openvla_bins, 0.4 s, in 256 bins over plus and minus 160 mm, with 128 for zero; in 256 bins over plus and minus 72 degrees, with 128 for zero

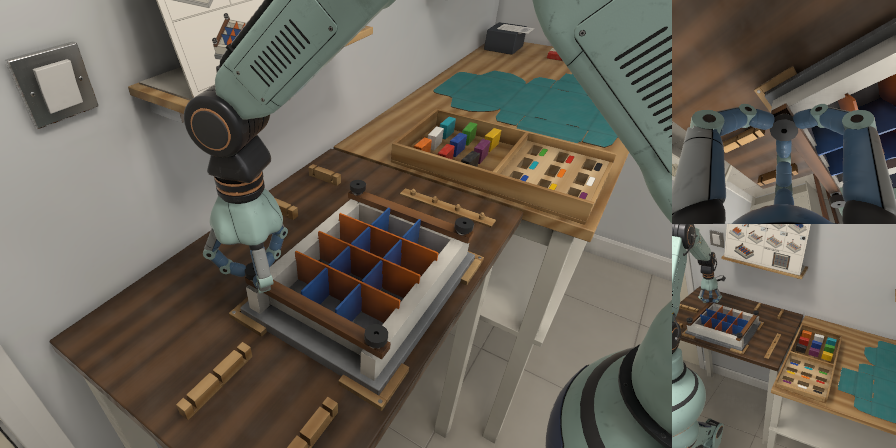R -117 75 678, 2 79 62, 100 4 -8, 24, tips 0 -20 131, 17 10 133, -17 10 132. Base. Camera 554, -2 -79 -61

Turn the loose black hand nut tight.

128 128 128 128 128 128 69 128 122 129 133 131 129 122 132 129 128 128 128
